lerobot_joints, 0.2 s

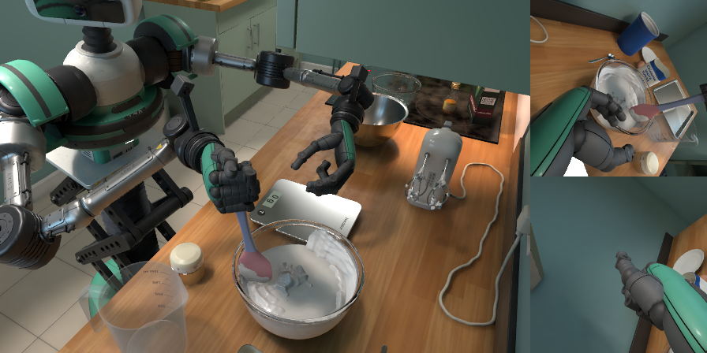R joints 70 38 -49 108 -16 -78 156, 669 -192 314, 96 28 10, 28 -96 2, 0, tips 54 100 78, 23 46 56, 5 44 52, -12 42 47, -29 41 50. L joints 89 28 -66 62 123 -63 42, 615 -11 184, -46 -84 -29, -86 34 39, 34, tips 15 -22 124, 23 -71 125, 6 -71 125, -10 -40 66, -21 -39 59. Torso joints 229. Base. Camera 887 -544 632, -45 66 -61, 83 56 0
{"right_j1.pos": 70.0, "right_j2.pos": 38.0, "right_j3.pos": -49.3, "right_j4.pos": 108.0, "right_j5.pos": -15.7, "right_j6.pos": -78.0, "right_j7.pos": 156.3, "right_grip.pos": 0, "right_thumb_x.pos": 54.4, "right_thumb_y.pos": 99.9, "right_thumb_z.pos": 78.2, "right_index_x.pos": 23.0, "right_index_y.pos": 46.4, "right_index_z.pos": 56.0, "right_middle_x.pos": 5.2, "right_middle_y.pos": 44.0, "right_middle_z.pos": 52.3, "right_ring_x.pos": -12.1, "right_ring_y.pos": 42.3, "right_ring_z.pos": 47.0, "right_little_x.pos": -28.7, "right_little_y.pos": 40.8, "right_little_z.pos": 49.6, "left_j1.pos": 88.7, "left_j2.pos": 27.9, "left_j3.pos": -66.2, "left_j4.pos": 62.4, "left_j5.pos": 122.6, "left_j6.pos": -62.6, "left_j7.pos": 42.3, "left_grip.pos": 35, "left_thumb_x.pos": 15.2, "left_thumb_y.pos": -22.1, "left_thumb_z.pos": 124.3, "left_index_x.pos": 23.2, "left_index_y.pos": -70.8, "left_index_z.pos": 125.3, "left_middle_x.pos": 6.0, "left_middle_y.pos": -71.0, "left_middle_z.pos": 125.1, "left_ring_x.pos": -9.7, "left_ring_y.pos": -39.7, "left_ring_z.pos": 66.3, "left_little_x.pos": -21.5, "left_little_y.pos": -38.7, "left_little_z.pos": 59.4, "t1.pos": 228.9, "forward.pos": 0.0, "left.pos": 0.0, "turn_left.pos": 0.0}

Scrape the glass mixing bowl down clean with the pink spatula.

{"right_j1.pos": 71.5, "right_j2.pos": 40.4, "right_j3.pos": -48.4, "right_j4.pos": 103.9, "right_j5.pos": -10.4, "right_j6.pos": -72.4, "right_j7.pos": 155.4, "right_grip.pos": 0, "right_thumb_x.pos": 54.8, "right_thumb_y.pos": 100.0, "right_thumb_z.pos": 78.0, "right_index_x.pos": 23.6, "right_index_y.pos": 48.9, "right_index_z.pos": 55.7, "right_middle_x.pos": 5.1, "right_middle_y.pos": 47.5, "right_middle_z.pos": 53.0, "right_ring_x.pos": -12.4, "right_ring_y.pos": 44.6, "right_ring_z.pos": 45.5, "right_little_x.pos": -29.5, "right_little_y.pos": 42.4, "right_little_z.pos": 48.2, "left_j1.pos": 88.8, "left_j2.pos": 27.9, "left_j3.pos": -66.2, "left_j4.pos": 62.5, "left_j5.pos": 122.5, "left_j6.pos": -62.6, "left_j7.pos": 42.4, "left_grip.pos": 35, "left_thumb_x.pos": 15.0, "left_thumb_y.pos": -21.6, "left_thumb_z.pos": 124.4, "left_index_x.pos": 23.2, "left_index_y.pos": -70.2, "left_index_z.pos": 125.2, "left_middle_x.pos": 6.0, "left_middle_y.pos": -70.6, "left_middle_z.pos": 124.8, "left_ring_x.pos": -9.7, "left_ring_y.pos": -39.6, "left_ring_z.pos": 66.1, "left_little_x.pos": -21.3, "left_little_y.pos": -38.7, "left_little_z.pos": 59.5, "t1.pos": 228.5, "forward.pos": 0.0, "left.pos": 0.0, "turn_left.pos": 0.0}
